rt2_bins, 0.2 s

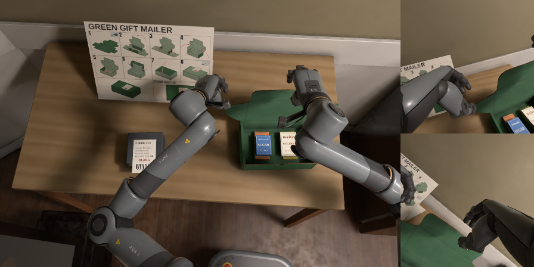R 622 28 333, 30 4 -95, 94 14 31, 35, tips 17 21 123, 26 72 124, 6 72 124, -13 40 67. L 614 219 255, 6 -43 -90, -99 -14 0, 34, tips 17 -22 124, 26 -72 125, 6 -72 124, -13 -40 66. Base. Camera 145 216 1213, 34 5 -94, 12 -99 -2

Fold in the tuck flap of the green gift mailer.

0 134 129 112 128 128 128 184 128 129 128 128 127 128 128 127 128 128 128 128 128 128 128 128 128 128 164 128 128 128 128 128 128 128 128 128 128 128 128 128 128 128
